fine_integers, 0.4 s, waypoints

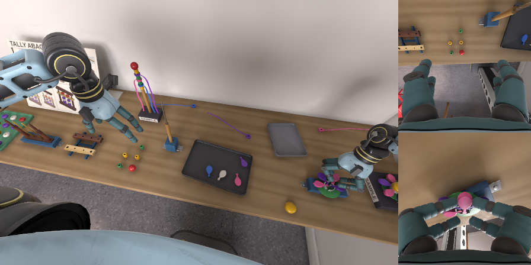R 442 -393 38, -28 14 -95, -44 -90 0, 20, tips 19 -18 109, 19 19 109, -19 15 108, -19 -15 108. L 348 322 244, 0 0 -100, 0 -100 0, 112, tips 19 66 131, 19 -66 131, -19 -66 131, -19 66 131. Base. Camera 123 18 645, 55 14 -82, 24 -97 0
44182,-39318,3803,-29529,6871,4685,2004,1857,-1754,10852,1857,1870,10892,-1857,1512,10809,-1857,-1509,10807,34755,32238,24374,31408,-1,-31,11170,1856,6612,13103,1857,-6614,13101,-1857,-6614,13101,-1857,6615,13100,0,0,0

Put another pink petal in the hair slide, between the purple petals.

44215,-39127,3572,-29537,6856,4671,1682,1857,-1642,10866,1857,1645,10877,-1857,1576,10802,-1857,-1573,10800,34752,32268,24364,31408,0,-16,11170,1856,6612,13103,1857,-6614,13101,-1857,-6614,13101,-1857,6615,13100,-37,-40,-1
